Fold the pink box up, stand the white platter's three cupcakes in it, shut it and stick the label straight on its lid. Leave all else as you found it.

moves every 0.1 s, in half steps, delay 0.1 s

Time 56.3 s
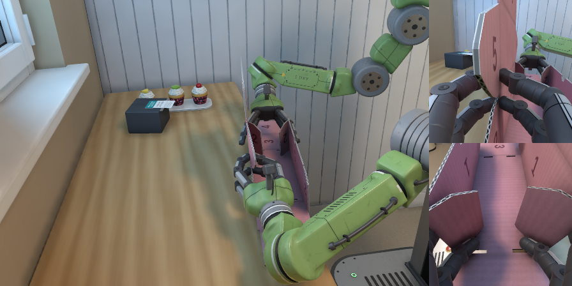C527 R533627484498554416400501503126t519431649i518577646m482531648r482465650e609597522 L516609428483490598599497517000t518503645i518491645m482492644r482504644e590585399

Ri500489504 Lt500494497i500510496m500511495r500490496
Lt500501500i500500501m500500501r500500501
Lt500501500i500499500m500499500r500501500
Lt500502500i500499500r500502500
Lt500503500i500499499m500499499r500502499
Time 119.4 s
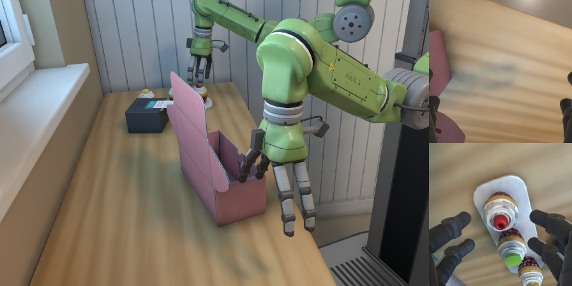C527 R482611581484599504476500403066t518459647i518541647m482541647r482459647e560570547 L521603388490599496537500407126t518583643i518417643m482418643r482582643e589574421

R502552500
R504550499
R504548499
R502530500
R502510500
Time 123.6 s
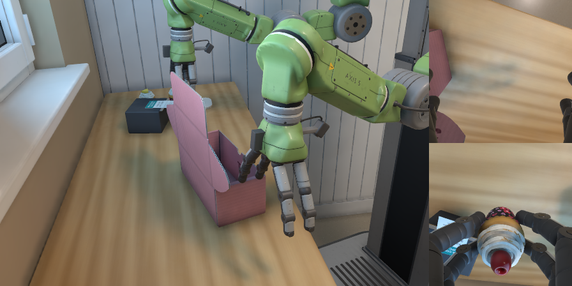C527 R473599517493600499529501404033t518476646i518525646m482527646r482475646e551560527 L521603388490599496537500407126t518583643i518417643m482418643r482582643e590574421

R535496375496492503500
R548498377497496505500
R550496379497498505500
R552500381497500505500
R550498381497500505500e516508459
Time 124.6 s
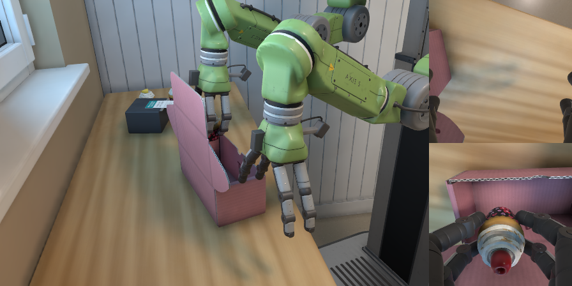C527 R495599452487599495537500407033t518476646i518525646m482526646r482475646e559560504 L521603387490599496537500407126t518583643i518417643m482418643r482582643e589574421

R548498389497500505500
R531498428
hold
hold
hold
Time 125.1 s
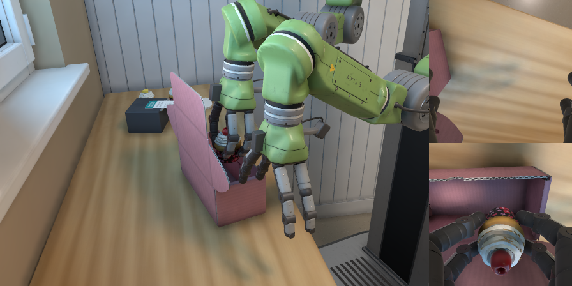C527 R504599430484599494537500407032t518476646i518525646m482526646r482475646e560557493 L521603387490599496537500407126t518583643i518417643m482418643r482582643e589574421

R501498504
hold
R501498504
hold
hold
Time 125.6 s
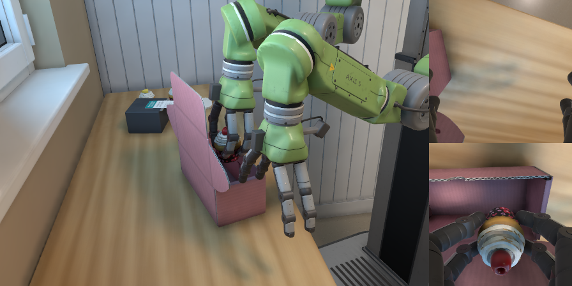C527 R504599430484599494537500407032t518476646i518525646m482526646r482475646e560557493 L521603387490599496537500407126t518583643i518417643m482418643r482582643e589574421

R501498504
hold
R501504504
R500528502500500502500
R500552502
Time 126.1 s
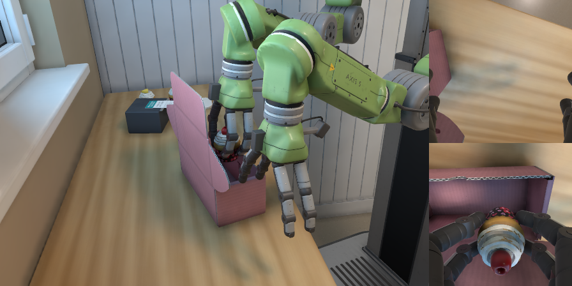C527 R503599431484599494537500407032t518476646i518525646m482526646r482475646e560557493 L521603387490599496537500407126t518583643i518417643m482418643r482582643e589574421

R501568504
R500570502
R500570502
R500566502
R501552504
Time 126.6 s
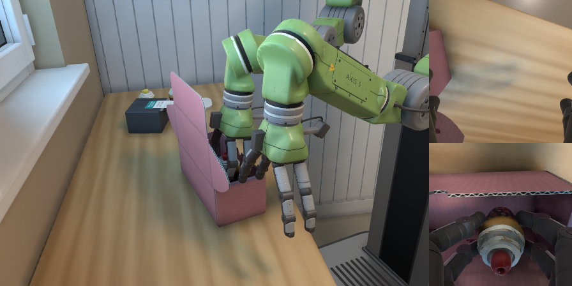C527 R503615431484598494537500407032t518476646i518525646m482526646r482475646e561565494 L521603387490599496537500407126t518583643i518417643m482418643r482582643e589574421

R502540502
R502532502
R502528502
R500516502
hold
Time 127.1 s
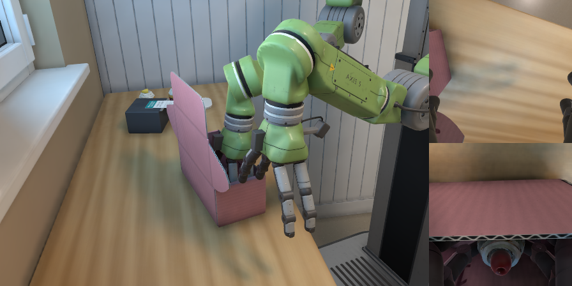C527 R503627431483598494537500407032t518476646i518525646m482526646r482475646e561569495 L521603387490599496537500407126t518583643i518417643m482418643r482582643e589574421

R503502504
hold
Rt500502500i500497500m500497499r500504499
Rt500501500i500499500m500499500r500501500
Rt500499500i500501500m500501500r500499500
Rt500498500i500501500m500501500r500498500
Rt500497500i500502500m500502500r500498500
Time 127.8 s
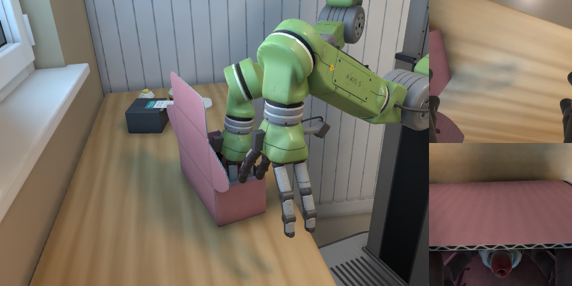C527 R503628431483598494537500407034t518476646i518526646m482527646r482474646e562569495 L521603387490599496537500407126t518583643i518417643m482418643r482582643e589574421

Rt500497500i500503500m500503500r500497500
Rt500494500i500506500m500506500r500494500
Rt500488500i500511500m500511500r500489500
Ri500510500
Rr500493500
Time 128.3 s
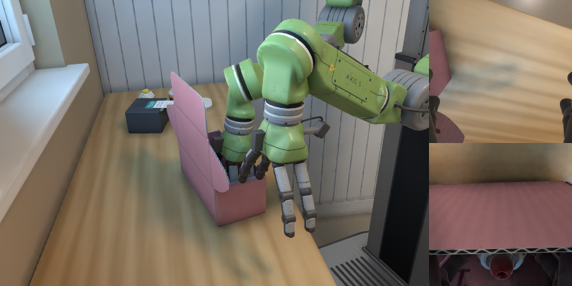C527 R503628431483598494537500407050t518466646i518533646m482534646r482466646e562569495 L521603387490599496537500407126t518583643i518417643m482418643r482582643e589574421

Rm500504500
Ri500502501
hold
Rm500502501
R500494502
R500482502
R501466504m500499500
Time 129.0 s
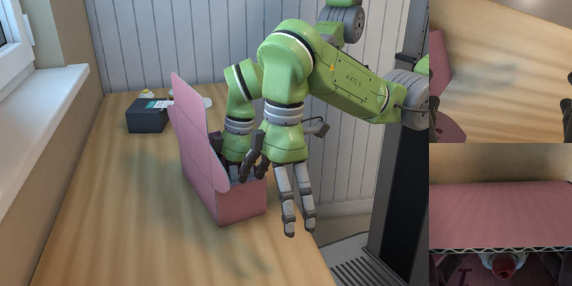C527 R503627431483598494537500407061t518462646i518539647m482541647r482462646e562569495 L521603387490599496537500407126t518583643i518417643m482418643r482582643e589574421

R501442506t500499501
R501420506m500498500
R503406504
R500408510 L498498510
R484430543502500498500e488478514 L483498547e497490521
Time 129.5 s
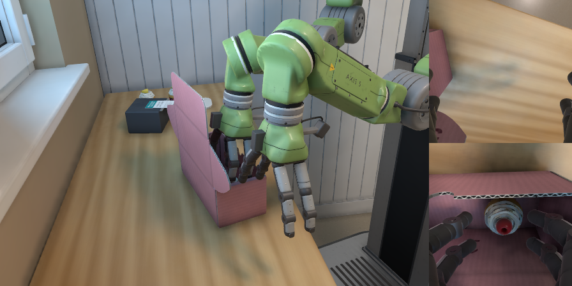C527 R503612432483598493537500407062t518461647i518539647m482540647r482462646e561563495 L521603387490599496537500407126t518583643i518417643m482418643r482582643e589574421

R468454584501500496500e487492534 L465496588
R457476612501500494500 L457496612
R450490623503500493500 L455498616
R449498625503500493500 L460506605
R450496623503500493500 L465520586500500502500
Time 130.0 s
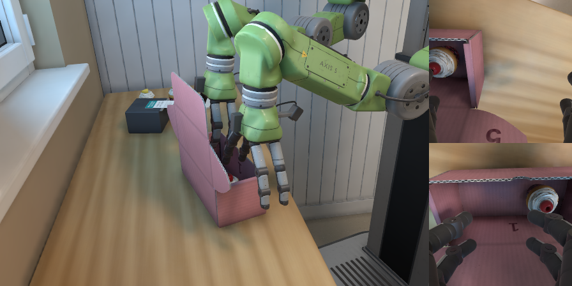C527 R495601452487599494537500407062t518461647i518539647m482539647r482462646e559561504 L513603408491599496537500407126t518583643i518417643m482418643r482582643e587571429

R450496623503500493500 L478544552
R452496621505500495500 L489560520
R452496621505500495500 L498568502
R452496621503500495500e467498535 L500564498
R452496621503502495500 L500556500
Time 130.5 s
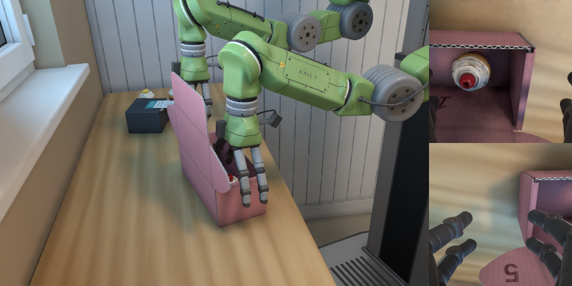C527 R481600484492600496537500407062t518461647i518539647m482539647r482462646e554560516 L507615420490599496537500407126t518583643i518417643m482418643r482582643e586576434

R456496622503506495500 L502546500
R464494621502510500500 L505530491
R476500621502516502500 L509520482
R486500620503522504500 L513508478
R492500617501528506500 L514502474i500501500
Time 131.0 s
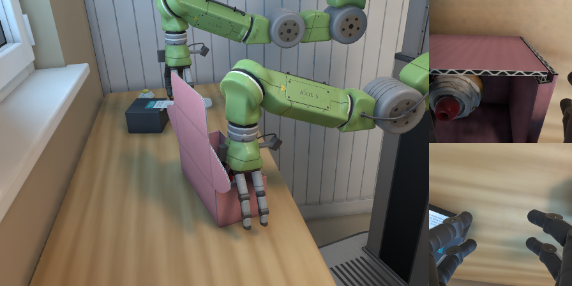C527 R471600516495600498531499405062t518461647i518539647m482539647r482462646e548559527 L507626418490599496537500407126t518583643i518417643m482418643r482582643e588582433

R494502616501530508500e500522540 L514500472i500502500e507482491
R494502616501530508500e498522541 L512496474m500500501e505480493
R494502616501530508500e498510539 L506478489e503492495
R494504616501530508500e496506541 L501454504i500499500
R494502616501530508500 L500430510m500501500
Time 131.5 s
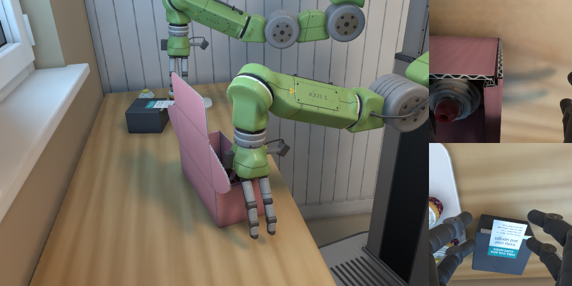C527 R468601547489599500506500400062t518461647i518539647m482539647r482462646e548562538 L510625413490599496537500407126t518583643i518419643m482417643r482582643e590580432

R494500616501530508500 L503418506
R496502616501530508500 L507416503
R494500606501528508500 L506418501
R499500569501518504500 L506448499
L504480497
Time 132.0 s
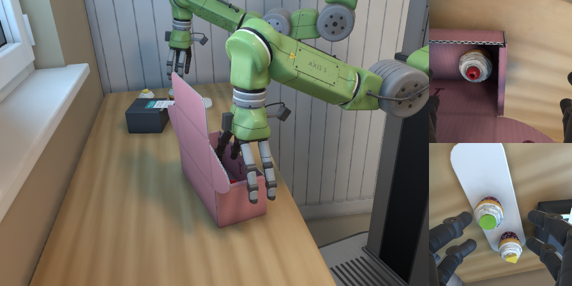C527 R466602577484599503479499402062t518461647i518539647m482539647r482462646e546562549 L510605414489599496537500407126t518583643i518418643m482418643r482582643e587571432

R502498500
R501496494502500502500
hold
hold
hold
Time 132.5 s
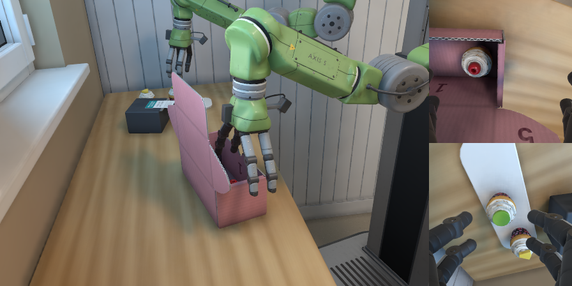C527 R466602580483598504476500403062t518461647i518539647m482539647r482462646e545562550 L510602414490599496537500407126t518583643i518418643m482418643r482582643e586569431

hold
hold
R503496495
hold
hold
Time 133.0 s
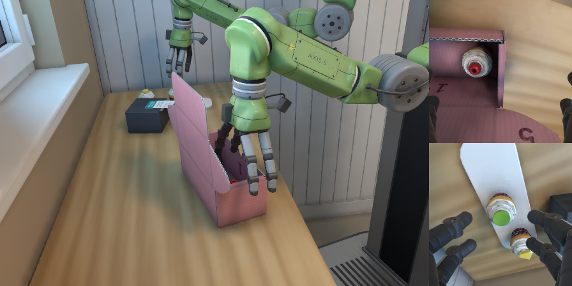C527 R466602580483598504476500403062t518461647i518539647m482539647r482462646e545562550 L510602414490599496537500407126t518583643i518418643m482418643r482582643e586569431

hold
R490522502
R479548505
R479560505
R486556502
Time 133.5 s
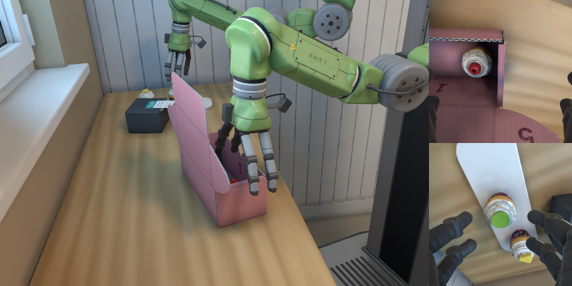C527 R463606580483598504476500403062t518461647i518539647m482539647r482462646e544563551 L510602414490599496537500407126t518583643i518418643m482418643r482582643e586569431

R496554499
R502552500
R504550499
R504548499
R504530497
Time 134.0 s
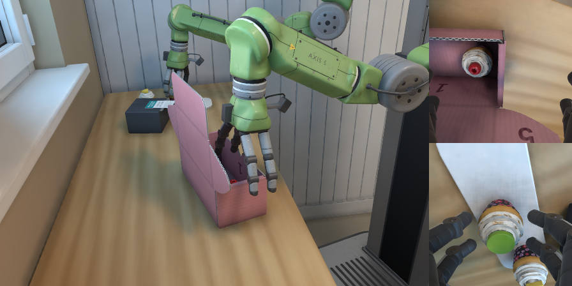C527 R461621581483598504476500403062t518461647i518539647m482539647r482462646e543568551 L510602414490599496537500407126t518583643i518418643m482418643r482582643e586569431

R502510500
hold
hold
hold
hold
Rt500505500i500495500m500495500r500505501
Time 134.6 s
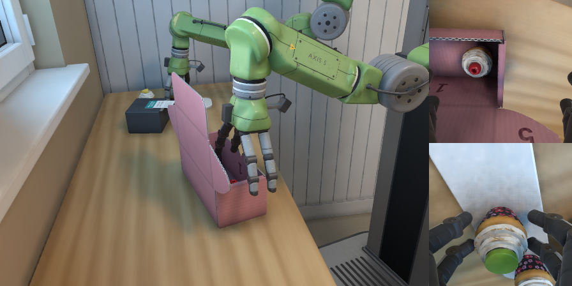C527 R461625581483598504476500403062t518461647i518539647m482539647r482462646e544570550 L510602414490599496537500407126t518583643i518418643m482418643r482582643e586569431

hold
Rt500505499m500495499r500505500
Rt500506500i500495500m500494500r500505500
Rt500505500i500495500m500495500r500506500
Rt500505500i500494500m500495500r500505500
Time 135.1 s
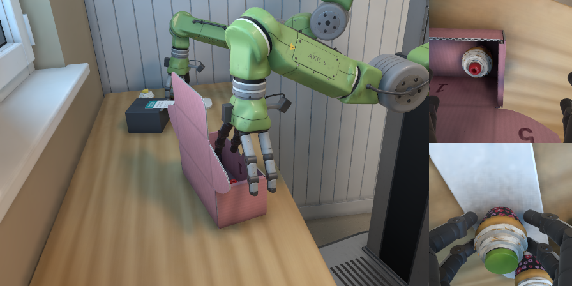C527 R461625581483598504476500403049t518468647i518533647m482533647r482468647e544570550 L510602414490599496537500407126t518583643i518418643m482418643r482582643e586569431

Rt500505500i500494500m500495500r500505500
Rt500505500i500494500m500494500r500505500
Rt500505500i500494500r500502500
Rt500501499i500498499m500498499
Rt500504499i500493498m500493498r500507498
Rt500505499i500493498m500492498r500509498
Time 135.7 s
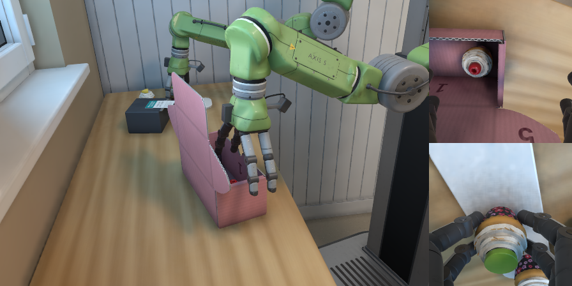C527 R461625581483598504476500403037t518473647i518527647m482528647r482472647e544570550 L510602414490599496537500407126t518583643i518418643m482418643r482582643e586569431

Rt500504499i500495499m500495499r500507498
Rr500506499
Rr500505499
hold
hold
R502464498 L517500463
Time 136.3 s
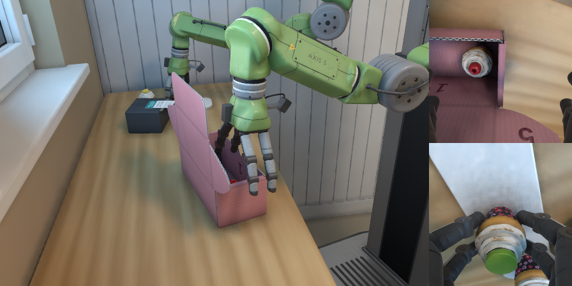C527 R461625581483598504476500403035t518475646i518526647m482527647r482473647e544570550 L510602414490599496537500407126t518583643i518418643m482418643r482582643e586569431

R502432498 L531500426
R504412497 L540502407
R505414493i500495499m500495499r500505499 L540502405
R506416475500494498500t500503499i500494498m500494498r500506498 L538502407
R508426448501488496500 L533500416
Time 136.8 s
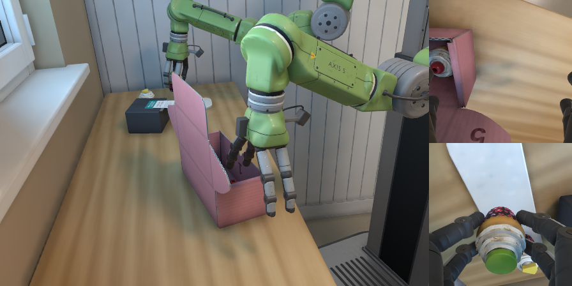C527 R461610580482598504476500403034t518475646i518525647m482527647r482474647e543564551 L517603397490599496537500407126t518583643i518418643m482418643r482582643e590570425

R515452413501478494500m500494499 L522500448
R518478382499470494500m500495499e511502454 L511500478
R522494367499468492500i500496499
R522496365499468492500
R522496365499466492500t500503499r500505499
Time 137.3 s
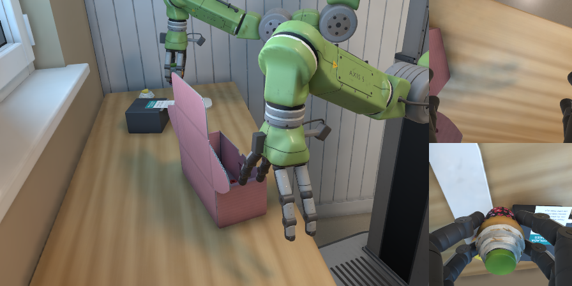C527 R465599557486599502496501400033t518475646i518524646m482526646r482474646e546562541 L521603386490599496537500407126t518583643i518418643m482418643r482582643e591571421

R522498365499466492500
R522498365499466492500
R524498365499468494500
R528498366499472494500
R532498368499476496500
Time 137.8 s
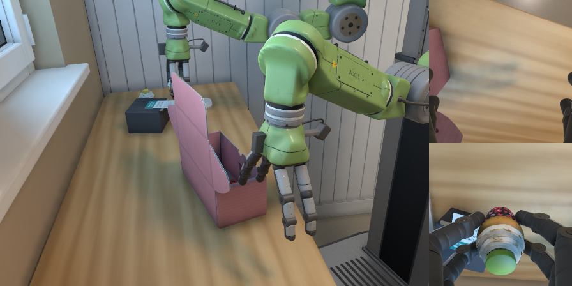C527 R470599523492600499525501403033t518475646i518524646m482526646r482475646e549560529 L521603386490599496537500407126t518583643i518418643m482418643r482582643e591571421

R539496371498484500500e517504455
R545498374497492505500e526510460
R551498375495498507500e530510461
R552498377495500507500e528506461
R554500378495500507500e524506460
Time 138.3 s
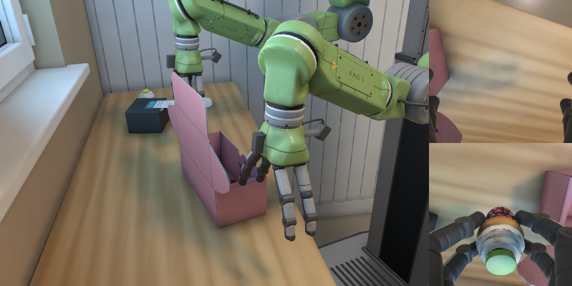C527 R480598489490599497537501407032t518475646i518524646m482526646r482475646e554561518 L521603386490599496537500407126t518583643i518418643m482418643r482582643e591571421

R552498377495500507500e518504459 Le498498498
R552498377495500507500e515500455
R549498385495500507500e511500456 Le498496498
R533500428
hold
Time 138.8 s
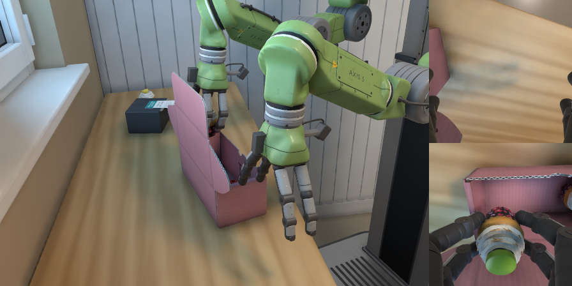C527 R493599457484599495536501407032t518476646i518524646m482526646r482475646e560561507 L521603386490599496537500407126t518583643i518418643m482418643r482582643e591570421

hold
R501498506
hold
hold
R500500502
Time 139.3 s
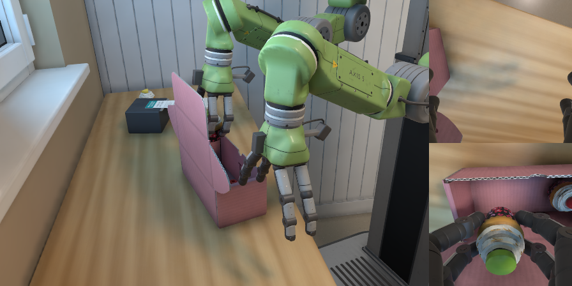C527 R494598454484598494536500407032t518476646i518524646m482526646r482475646e560561505 L521603386490599496537500407126t518583643i518418643m482418643r482582643e591570421

R501500504
hold
hold
hold
R500526502
